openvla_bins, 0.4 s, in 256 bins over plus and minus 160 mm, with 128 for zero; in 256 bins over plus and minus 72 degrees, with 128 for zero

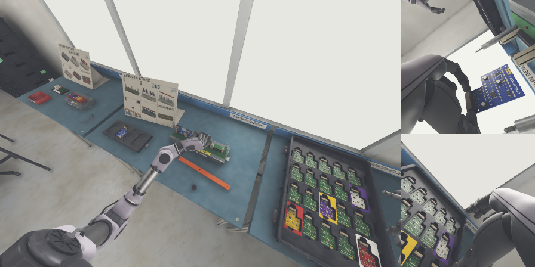R 610 253 428, 34 44 83, 41 -86 29, 96, tips 15 -12 123, 26 105 124, 5 106 125, -16 106 122, -40 102 103. L 21 -2 699, 46 -71 53, -87 -26 41, 19, tips 15 -23 109, 23 -68 110, 5 -45 63, -12 -43 56, -28 -40 51. Base. Camera 744, 0 -60 -80

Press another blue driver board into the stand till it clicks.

128 128 128 128 128 128 255 128 128 128 128 128 128 128 128 128 128 128 128 128 128 128 133 123 137 127 129 127 9 128 128 128 128 128 128 128 128 128 128 128 128 128 128 128 128 128 128
